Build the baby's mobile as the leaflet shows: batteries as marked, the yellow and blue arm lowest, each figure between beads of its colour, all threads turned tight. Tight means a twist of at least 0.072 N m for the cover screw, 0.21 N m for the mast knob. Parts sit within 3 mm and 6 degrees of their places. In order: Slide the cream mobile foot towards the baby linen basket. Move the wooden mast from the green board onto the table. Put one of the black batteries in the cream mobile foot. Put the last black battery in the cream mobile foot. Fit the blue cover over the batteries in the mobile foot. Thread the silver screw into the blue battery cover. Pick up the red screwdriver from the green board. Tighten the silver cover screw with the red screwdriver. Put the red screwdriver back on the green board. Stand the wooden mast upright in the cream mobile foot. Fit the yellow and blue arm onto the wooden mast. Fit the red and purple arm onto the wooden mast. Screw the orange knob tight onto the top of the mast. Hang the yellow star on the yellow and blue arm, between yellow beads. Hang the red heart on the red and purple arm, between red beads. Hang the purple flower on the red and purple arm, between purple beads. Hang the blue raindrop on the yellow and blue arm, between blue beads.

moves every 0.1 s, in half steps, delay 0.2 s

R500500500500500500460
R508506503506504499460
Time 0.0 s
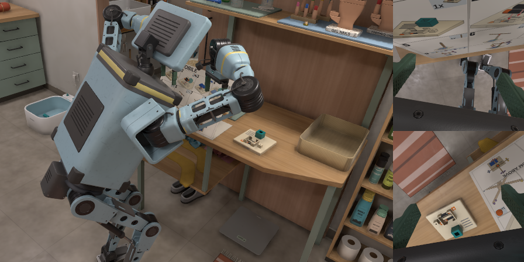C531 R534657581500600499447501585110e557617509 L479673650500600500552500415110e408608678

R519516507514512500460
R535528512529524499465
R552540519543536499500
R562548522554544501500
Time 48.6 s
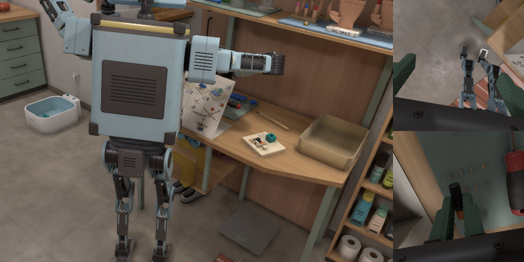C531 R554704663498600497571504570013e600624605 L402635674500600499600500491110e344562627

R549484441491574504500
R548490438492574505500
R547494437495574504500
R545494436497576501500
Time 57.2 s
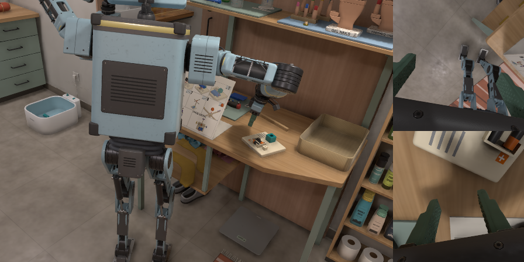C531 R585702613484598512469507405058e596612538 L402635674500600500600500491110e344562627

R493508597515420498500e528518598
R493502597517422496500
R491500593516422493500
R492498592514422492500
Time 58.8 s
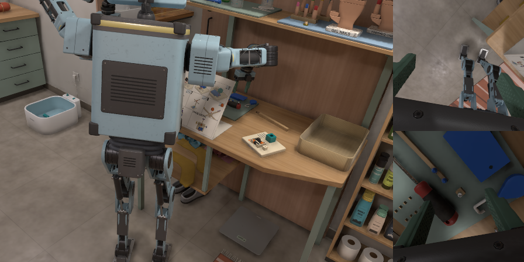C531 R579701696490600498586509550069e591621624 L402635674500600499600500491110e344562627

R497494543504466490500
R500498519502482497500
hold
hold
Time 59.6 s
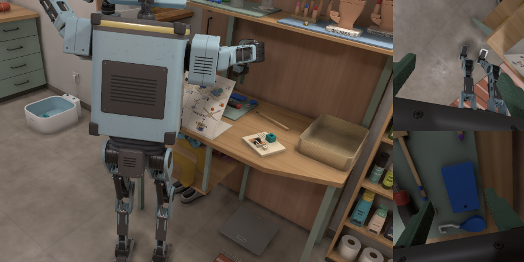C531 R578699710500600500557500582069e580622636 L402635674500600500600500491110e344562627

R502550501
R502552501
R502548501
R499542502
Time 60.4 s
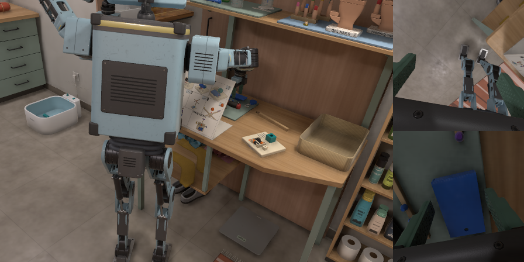C531 R578717711500600500558500581069e574632640 L402635674500600499600500491110e344562627

hold
hold
hold
R500498500500500500493
hold
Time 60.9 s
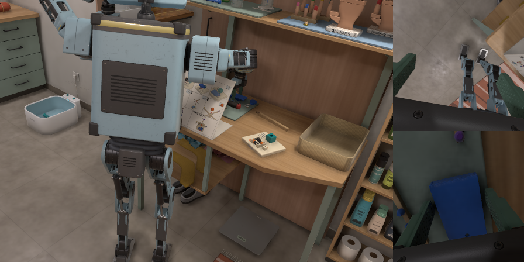C531 R578718711500600500558500581069e574633640 L402635674500600499600500491110e344562627

R500500500500500500493
hold
R500500500500500500493
hold
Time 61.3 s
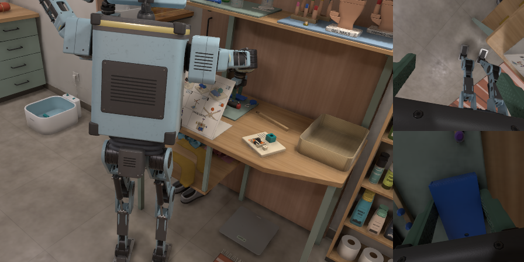C531 R578718711500600500558500581057e574633640 L402635674500600499600500491110e344562627

R500500500
hold
R500496500500500500493
R500490500500500500504
R501474498
R502456497499500502500e520468494
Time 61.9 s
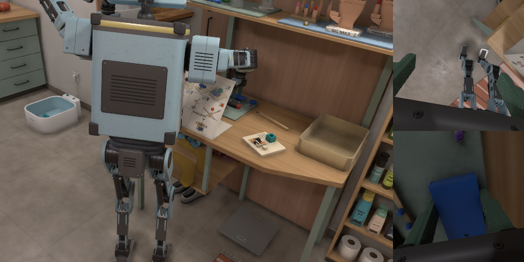C531 R578718711500600500558500581055e574633640 L402635674500600499600500491110e344562627

R506446483500502507500e538460477
R513448461503506518500
R520458435507510530500
R526474410510512537500
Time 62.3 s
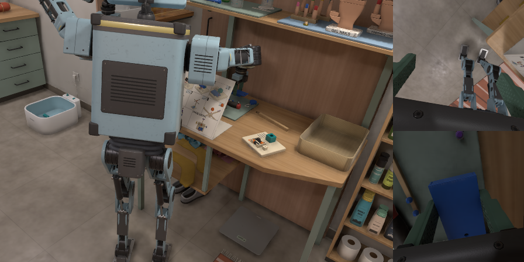C531 R579708708497600501559501581055e583625633 L402635674500600499600500491110e344562627

R527486394515514540500
R521492388519516541500
R516498385522518537500
R512500387521520530500
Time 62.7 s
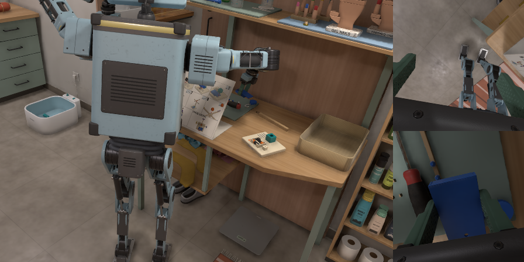C531 R583703692475596509564510576055e596623614 L402635674500600499600500491110e344562627

R510504386520522524500
R507506384518524516500
R503506382514524509500
R501504382511524502500e489460382
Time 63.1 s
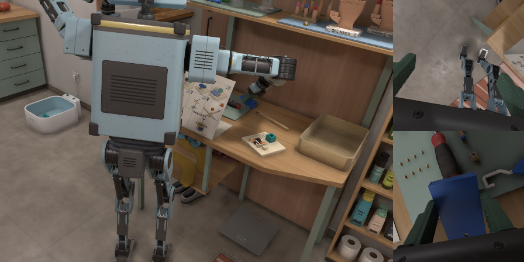C531 R586703667457585529572514568055e605620583 L402635674500600499600500491110e344562627

R501502382505524496500
R499500381496522491500
R498494379486518484500
R499488377478512479500
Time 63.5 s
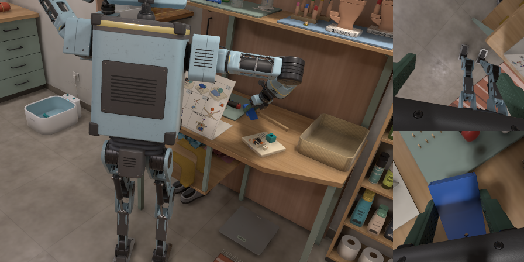C531 R587703642462581544584510554055e603611557 L402635674500600499600500491110e344562627

R503488375469506474500e468412468
R511492374461502471500e470420484
R520500378457498471500e477438495
R526514384458494473500e488462504
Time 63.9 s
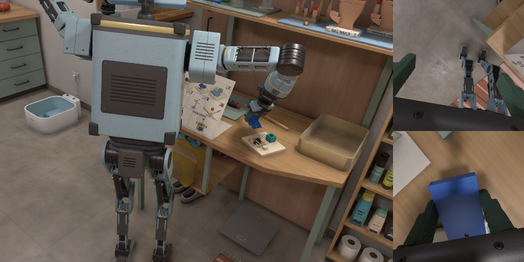C531 R587701612482594531590503544055e594590544 L402635674500600499600500491110e344562627

R527520404465492480500e497482508
R524520432477492488500
R516514460488496493500
R505508484495498497500
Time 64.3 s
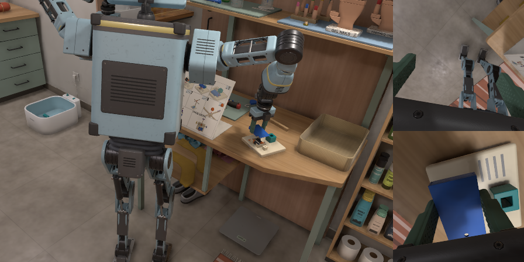C531 R592704589498600504588500547055e593584545 L402635674500600500600500491110e344562627

hold
hold
hold
R498508499499500494500
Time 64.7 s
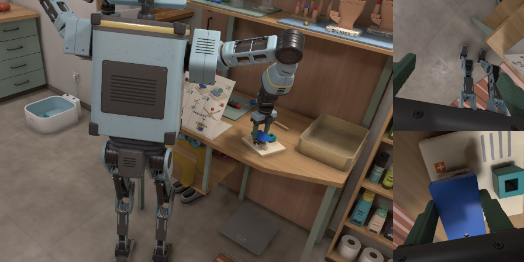C531 R593706586500600500587500549055e593585545 L402635674500600499600500491110e344562627

R497514501495502490500
R496520500496502488500
R496522502497500489500
R497518501498500492500
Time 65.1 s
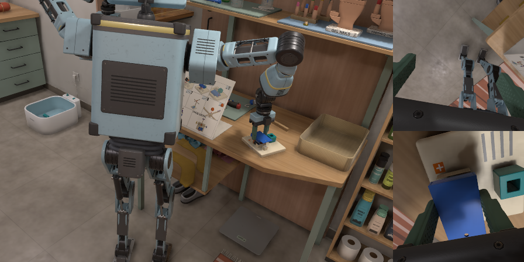C531 R592708586505600498587497548055e594587545 L402635674500600499600500491110e344562627

R500512500
R503506499
hold
R504502498502500504500
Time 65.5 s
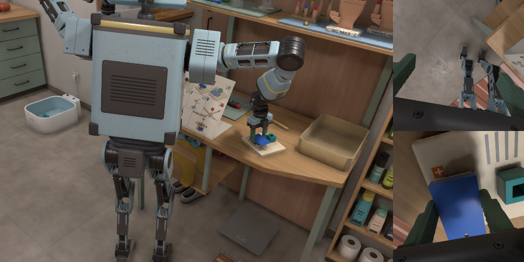C531 R592711586510599497587493548055e596591546 L402635674500600499600500491110e344562627

R504504498502500508500
R501504498503500511500
R500506500503500511500
R502510501502500508500
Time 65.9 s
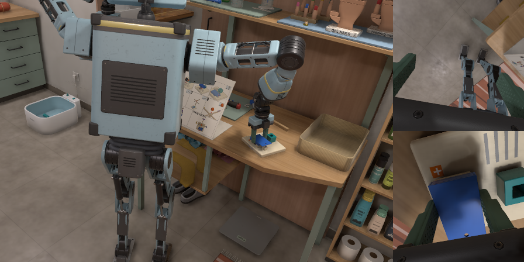C531 R593712585505600499588497548055e596590547 L402635674500600499600500491110e344562627

R500512500
R500512500501500503500
R500510500
R500506500
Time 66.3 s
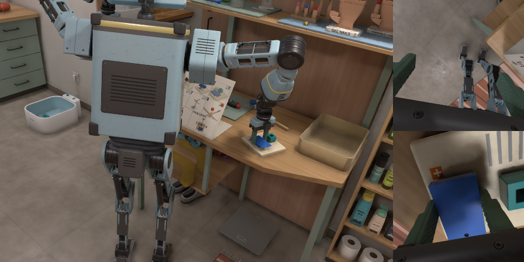C531 R593714585501600499588500548055e597591549 L402635674500600499600500491110e344562627

hold
hold
R500506500500500500514
hold
hold
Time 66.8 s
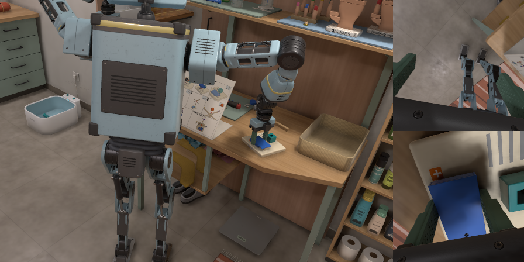C531 R593714585500600500588500548055e597591549 L402635674500600499600500491110e344562627

hold
R500494500
R498486499
R498474503
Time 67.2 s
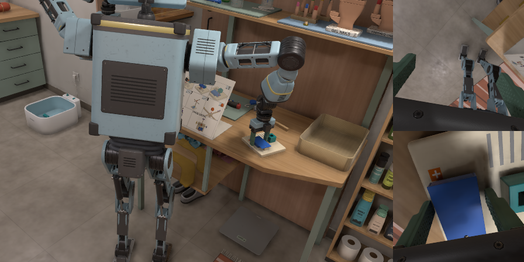C531 R593715586500600500588500548069e597592549 L402635674500600499600500491110e344562627

R497458512503498499500
R494452532504494500500
R489458559507490500500
R485476588510484499493
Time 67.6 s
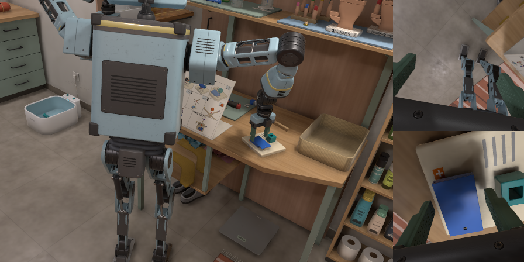C531 R592708587501600501587499549069e595588547 L402635674500600500600500491110e344562627

R483496610512480500500
R485508621513476501493e533562542
R486514624512474503500e533570549
R487512622510474504493e529570559
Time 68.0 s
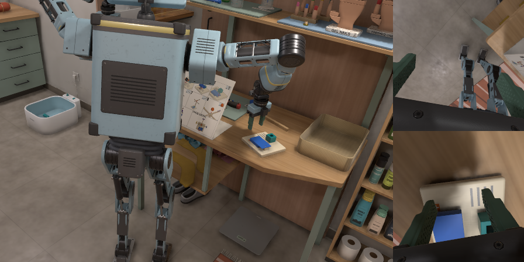C531 R589704611499600510579494562055e599594553 L402635674500600499600500491110e344562627

R485508621508472503500e523572564
R483502621506470502493
R482496619503468502500
R483490617501466503493
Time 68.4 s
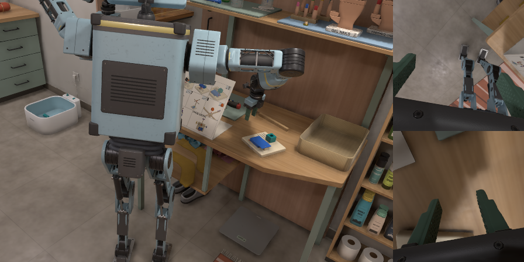C531 R586706637494599515564492577041e605609566 L402635674500600499600500491110e344563627

R481486616497464501500
R481482616495464497493
R484478615493462493500
R486476609492462490500e471548610
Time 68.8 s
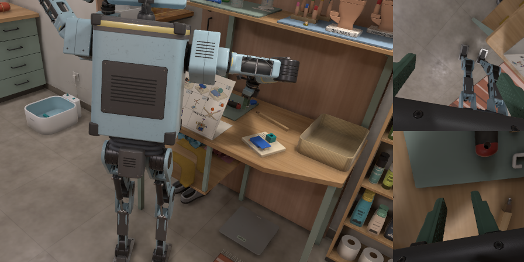C531 R582703662490599511541494591027e605624585 L402635674500600500600500491110e344562627

R486476605490462486500
R491476586490468486500
R493484560491478487500
R498490534496488491500
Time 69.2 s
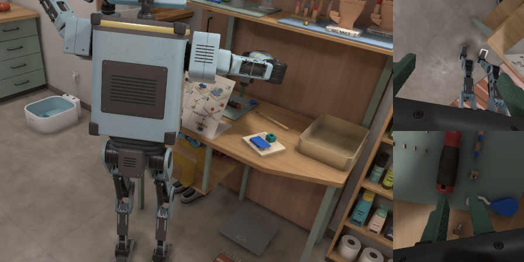C531 R579698682496600503517498599027e599631603 L402635674500600500600500491110e344562627

R499496513
R502500501500498500500
hold
R500500500
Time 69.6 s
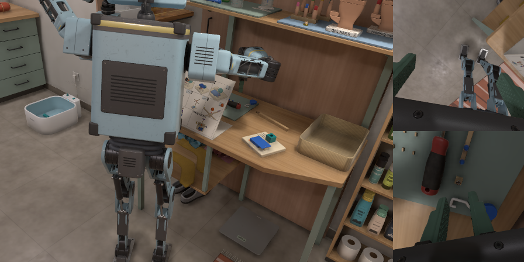C531 R579697689500600500509500600027e594633614 L402635674500600499600500491110e344562627

R500508500
R500520500
R500536500
R500552500
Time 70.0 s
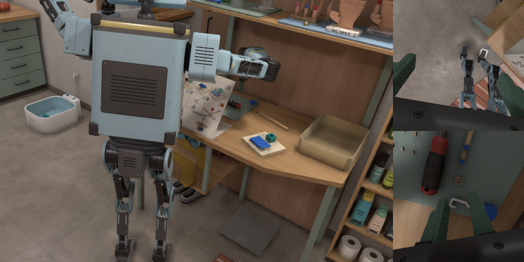C531 R579698689500600500508500600027e594634614 L402635674500600499600500491110e344562627

R500556500
R501552498
R500544500
R500540500
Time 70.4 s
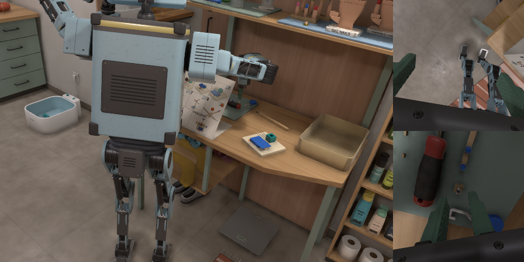C531 R579710689500600500508500600027e593638615 L402635674500600499600500491110e344562627

R500532500
R500528500
R500520500
R500514500
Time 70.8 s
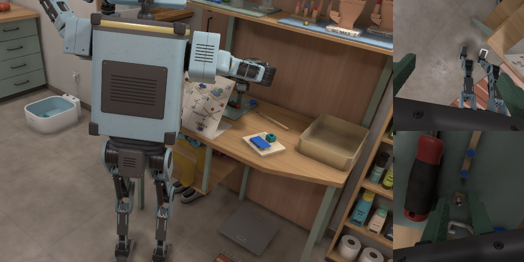C531 R579716689500600500508500600027e591641615 L402635674500600499600500491110e344562627

R500508500
hold
hold
hold
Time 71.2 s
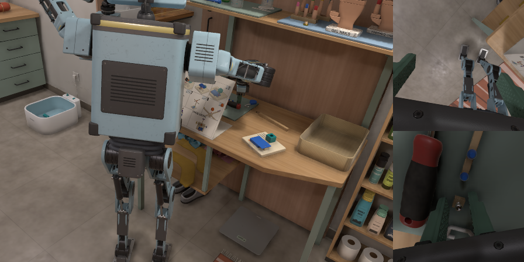C531 R579718689500600500508500600027e591642616 L402635674500600500600500491110e344562627

R500498500
R500490500
R500484500
R500482500
R502488501
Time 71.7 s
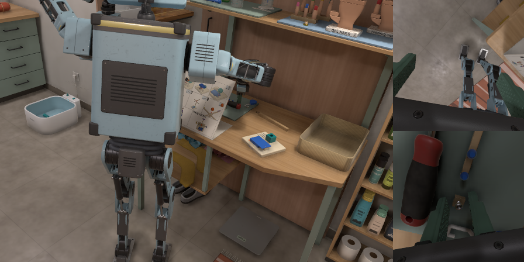C531 R579717689500600500508500600027e591642616 L402635674500600499600500491110e344562627

R501496503500500500496
R500500500
R500500500500500500496
R500500500500500500496
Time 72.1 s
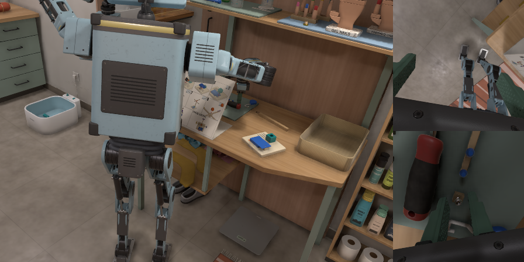C531 R579715689500600500508500600023e591641615 L402635674500600499600500491110e344562627

hold
R500500500500500500496
hold
R500500500500500500496
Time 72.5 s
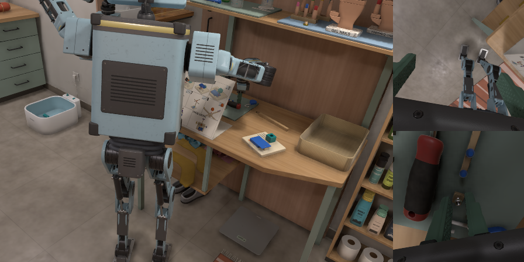C531 R579715689500600500508500600015e591641615 L402635674500600499600500491110e344562627

hold
R500500500500500500497
hold
R500500500500500500497
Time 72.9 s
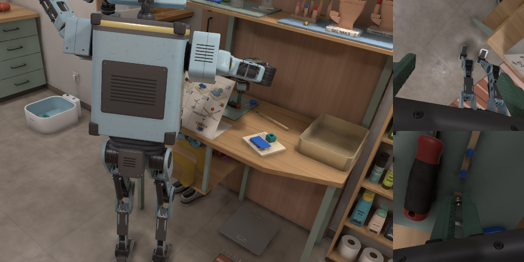C531 R579715689500600500508500600009e591641615 L402635674500600499600500491110e344562627

hold
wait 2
R500494500
R500484500
R501468498
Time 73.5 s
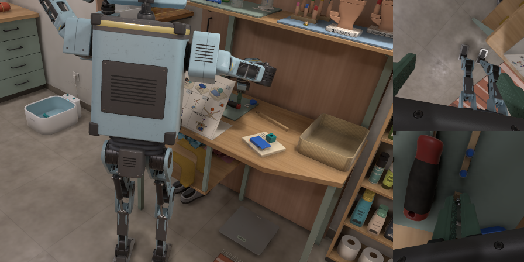C531 R579715689500600500508500600008e591640615 L402635674500600499600500491110e344562627

R503454495503498499500
R513448480506490499500
R523450460510482499500
R536466435512474500500
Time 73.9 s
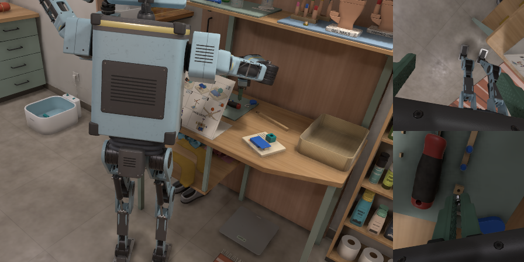C531 R580706687501600502505498600008e595636611 L402635674500600499600500491110e344562627

R543482416513468499500
R545498403511468497500
R542506396508468498500
R538510394507468497500
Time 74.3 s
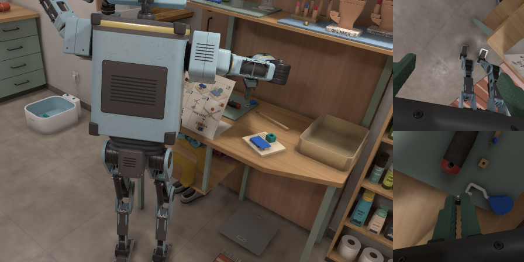C531 R589701670500599512483489598008e603627591 L402635674500600499600500491110e344562627

R537510393505468496500
R531508390502470494500
R528506388501470491500e492436419
R521502388501470491500e485436422
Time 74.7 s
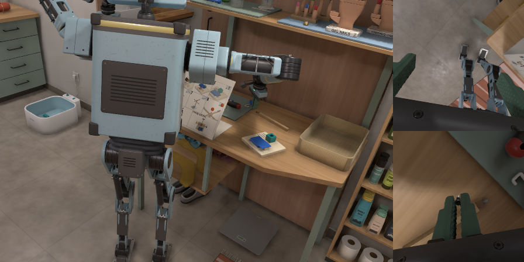C531 R596703650500599516463486592008e605616575 L402635674500600499600500491110e344562627

R515496386501470491500
R509492385498470492500
R500490387497470493500
R493488387497470493500
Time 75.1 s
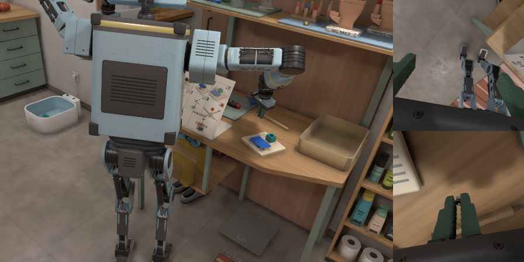C531 R600703622504599517440489579008e601597555 L402635674500600500600500491110e344562627

R491488383494470494500e460434451
R491490383489472498500e462442462
R495496384486474500500e466446479
R500506391482476503500e479458499
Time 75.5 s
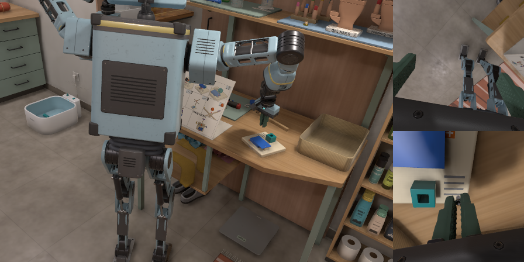C531 R598700597504599514424494565008e592583545 L402635674500600499600500491110e344562627

R503514405481480504500
R506518430486486503500
R505524458489492503500
R502522482
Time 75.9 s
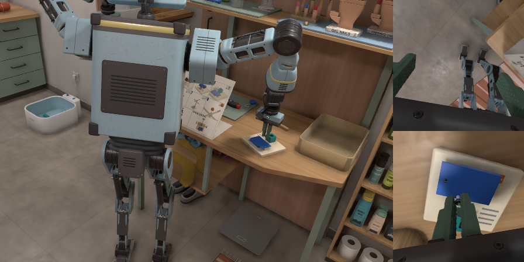C531 R598703577500600503415499553008e590577546 L402635674500600499600500491110e344562627

R502516494
hold
hold
hold
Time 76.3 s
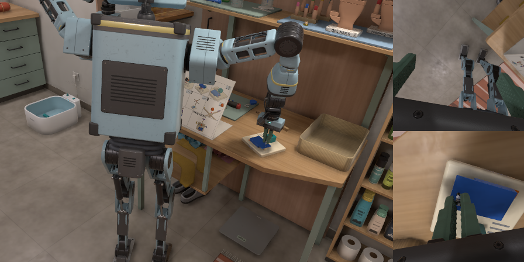C531 R599706575500600500415500552008e591579547 L402635674500600499600500491110e344562627

R500504500502500501500
R500506500503500502500
R500510500502500504500
R500512500502500504500
R500512500
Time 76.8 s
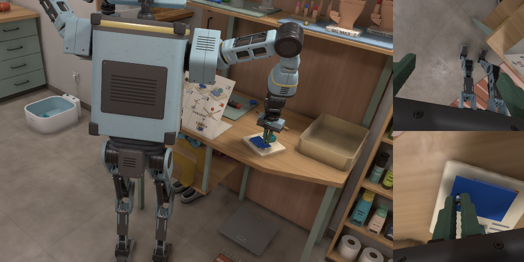C531 R599707575499600501415498552008e592580547 L402635674500600499600500491110e344562627

R499512502
R499508502
R500506500
hold
